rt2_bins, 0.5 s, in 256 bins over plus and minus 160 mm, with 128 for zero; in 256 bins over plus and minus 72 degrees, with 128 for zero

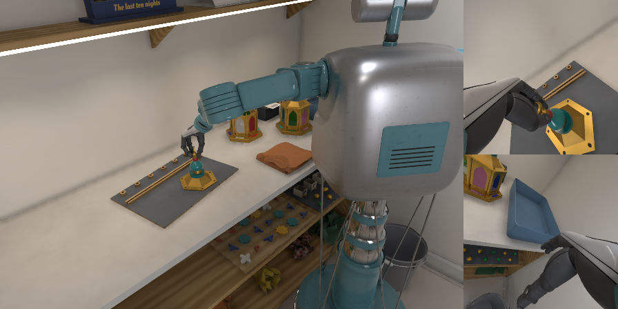R 399 -253 142, 0 0 -100, 100 0 0, 96, tips 15 -12 123, 21 106 124, 4 106 125. L 207 598 129, -1 0 -100, -54 -84 1, 9, tips 15 -34 124, 21 -58 125, 4 -58 125. Base. Camera -878 512 733, 87 -4 -50, -8 -100 -6

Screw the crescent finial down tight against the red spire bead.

0 128 128 128 128 128 128 0 128 128 128 128 128 128 128 128 128 128 128 128 128 127 79 255 128 128 128 128 128 128 128 128 128 128 128 128
